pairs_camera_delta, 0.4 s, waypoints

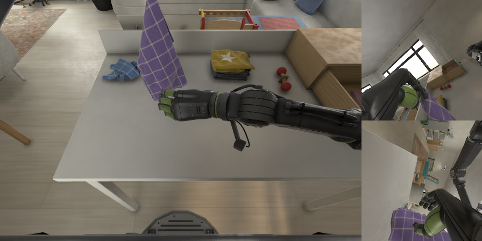R -11 -56 487, -34 -40 85, -93 31 -22, 45, tips 15 17 124, 21 77 125, 4 77 125, -13 78 122, -28 79 109. L -80 -298 385, 60 36 71, -77 50 40, 0, tips 10 -53 117, 19 -36 119, 2 -59 127, -12 -47 121, -28 -49 110. Base. Head 0 54. Camera 1376, 0 -59 -81

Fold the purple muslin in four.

R: position x=-1 y=+0 z=+0 grip=+1 thumb thumb_x=-1 thumb_y=-1 thumb_z=+0 index index_x=+0 index_y=+0 index_z=+0 middle middle_x=+0 middle_y=+0 middle_z=+1 ring ring_x=+0 ring_y=+1 ring_z=+0 little little_x=+0 little_y=+0 little_z=+0 | L: position x=+0 y=+0 z=+0 thumb thumb_x=+10 thumb_y=-21 thumb_z=-13 index index_x=-2 index_y=+12 index_z=-8 middle middle_x=+2 middle_y=+16 middle_z=-8 ring ring_x=+0 ring_y=-1 ring_z=+0 little little_x=+0 little_y=-1 little_z=+0 | base forward=+0 left=+0 turn_left=+0.0
